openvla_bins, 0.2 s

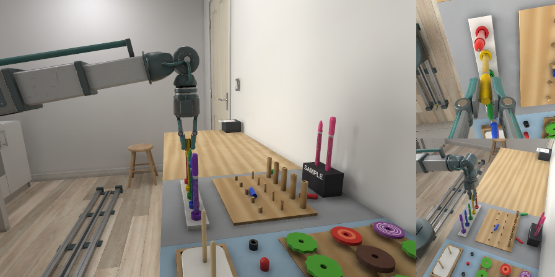R -57 15 674, 2 98 22, 100 -4 6, 14. Base. Camera 1141, -2 -97 -22

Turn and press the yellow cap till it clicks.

128 134 129 128 128 128 1 128 128 128
